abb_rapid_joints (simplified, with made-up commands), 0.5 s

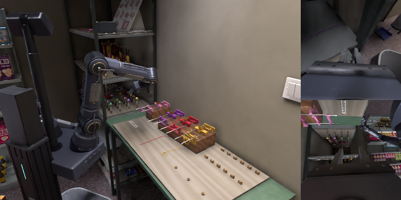R joints 27 -4 -10 101 35 83 -110, 369 -317 1082, 37 70 -62, -89 46 -1, 50. L joints 62 104 49 83 -51 25 93, 473 90 544, 27 -78 -57, -95 -32 0, 20. Torso joints 452. Base. Camera -722 -915 1522, 85 38 -37, 40 -92 -2
T_ROB_R: MoveAbsJ [27.4,-3.6,-10.5,101.0,34.6,82.8,-109.5], v10, fine, tool0;
T_ROB_R: g_MoveTo 49.7;
T_ROB_L: MoveAbsJ [62.2,104.0,48.6,82.8,-51.3,24.7,93.4], v10, fine, tool0;
T_ROB_L: g_MoveTo 20.0;
Set_torso [451.9];
Set_base [0.0,0.0,0.0];

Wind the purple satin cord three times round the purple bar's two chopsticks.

T_ROB_L: MoveAbsJ [61.8,105.1,49.2,80.6,-50.8,25.7,92.2], v20, fine, tool0;
